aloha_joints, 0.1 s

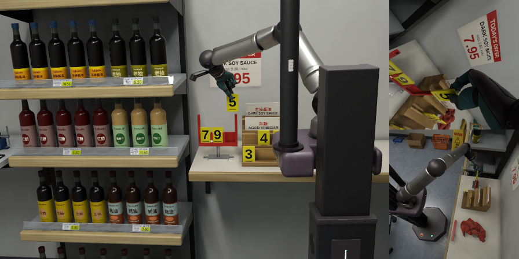R joints -20 52 44 67 -84 84 68, 596 304 295, 2 -47 -88, 100 -7 6, 0, tips 15 41 123, 23 53 125, 7 54 125, -10 42 56, -22 42 51. Torso joints 792. Camera -1272 354 656, 96 6 -26, 5 -100 -4
[-0.355, 0.915, 0.771, 1.176, -1.458, 1.459, 1.191, 0.00, 0.015, 0.041, 0.123, 0.023, 0.053, 0.125, 0.007, 0.054, 0.125, -0.010, 0.042, 0.056, -0.022, 0.042, 0.051, 0.792]

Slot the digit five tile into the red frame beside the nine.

[-0.393, 0.969, 0.750, 1.085, -1.479, 1.453, 1.167, 0.00, 0.023, 0.085, 0.092, 0.017, 0.028, 0.110, 0.004, 0.030, 0.109, -0.011, 0.043, 0.055, -0.021, 0.041, 0.052, 0.792]
